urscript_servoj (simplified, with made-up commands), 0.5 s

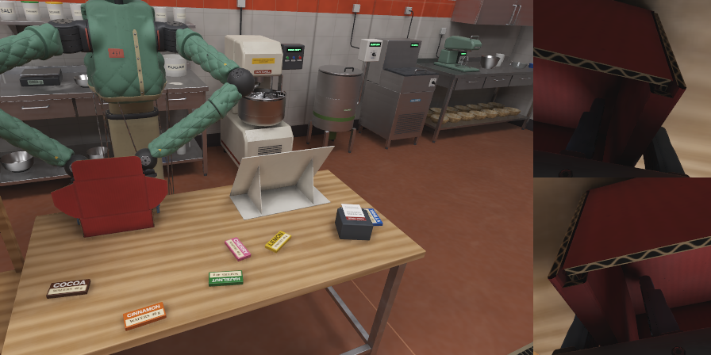R joints 82 45 -123 106 45 -52 87, 729 -244 26, 34 -2 -94, 6 100 0, 35. L joints 80 23 -119 98 50 -58 92, 744 -4 30, 34 -2 -94, 6 100 0, 35. Torso joints 851. Base. Camera 1964 -63 841, -80 36 -48, 38 92 6
right: servoj([1.4251, 0.7849, -2.1388, 1.8516, 0.7923, -0.9044, 1.5264])
right: rq_move(173)
left: servoj([1.3949, 0.3928, -2.0728, 1.7150, 0.8771, -1.0148, 1.5993])
left: rq_move(173)
set_torso([0.851])
set_base([0.000, 0.000, 0.0000])

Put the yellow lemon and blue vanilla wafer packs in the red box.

right: servoj([1.4235, 0.7824, -2.1379, 1.8496, 0.7922, -0.9047, 1.5274])
left: servoj([1.3946, 0.3958, -2.0728, 1.7145, 0.8770, -1.0130, 1.5966])
set_base([0.000, 0.000, 0.0001])
